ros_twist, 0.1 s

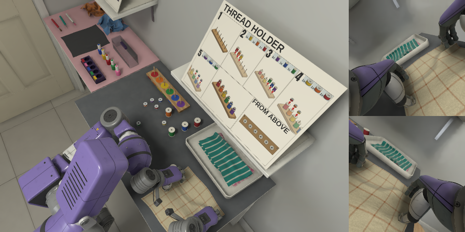R 502 -253 34, 5 0 -100, 100 -5 5, 54, tips 15 13 124, 21 81 126, 4 82 125, -13 82 122. L 499 -73 33, 6 0 -100, -100 5 -6, 52, tips 15 -14 124, 21 -81 126, 4 -81 126, -13 -82 122. Base. Camera 274 -368 1081, 34 45 -83, 79 -61 0

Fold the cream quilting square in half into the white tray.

right_twist: {linear: {x: 0.008, y: -0.002, z: 0.000}, angular: {x: 0.00, y: 0.00, z: 0.00}}
right_gripper: {position: 0.061}
right_thumb: {thumb_x: 0.000, thumb_y: 0.000, thumb_z: 0.000}
right_index: {index_x: 0.000, index_y: 0.000, index_z: 0.000}
right_middle: {middle_x: 0.000, middle_y: 0.000, middle_z: 0.000}
right_ring: {ring_x: 0.000, ring_y: 0.000, ring_z: 0.000}
left_twist: {linear: {x: 0.000, y: 0.000, z: 0.000}, angular: {x: 0.00, y: 0.00, z: 0.00}}
left_gripper: {position: 0.059}
left_thumb: {thumb_x: 0.000, thumb_y: 0.000, thumb_z: 0.000}
left_index: {index_x: 0.000, index_y: 0.000, index_z: 0.000}
left_middle: {middle_x: 0.000, middle_y: -0.013, middle_z: 0.000}
left_ring: {ring_x: 0.000, ring_y: 0.000, ring_z: 0.000}
cmd_vel: {linear: {x: 0.000, y: 0.000}, angular: {z: 0.00}}
